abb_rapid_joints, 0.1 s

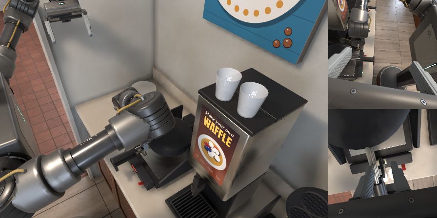R joints 108 8 -119 107 -62 -3 7, 515 -82 1086, 21 0 -98, 0 -100 0, 32. L joints 124 47 -65 109 -63 54 -82, 375 133 1540, -9 -77 -64, -99 15 -4, 110. Torso joints 890. Camera 211 -661 1894, 42 61 -67, 83 -55 3
T_ROB_R: MoveAbsJ [107.7,8.2,-119.0,107.5,-61.5,-2.9,7.2], vmax, fine, tool0;
T_ROB_R: g_MoveTo 31.9;
T_ROB_L: MoveAbsJ [124.2,46.8,-64.6,109.0,-63.0,54.4,-82.2], vmax, fine, tool0;
T_ROB_L: g_MoveTo 110.0;
Set_torso [890.2];

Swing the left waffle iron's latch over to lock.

T_ROB_R: MoveAbsJ [107.0,8.1,-119.4,107.0,-61.2,-3.6,6.3], vmax, fine, tool0;
T_ROB_R: g_MoveTo 0.0;
T_ROB_L: MoveAbsJ [124.2,46.9,-64.4,109.2,-62.9,54.4,-82.0], vmax, fine, tool0;
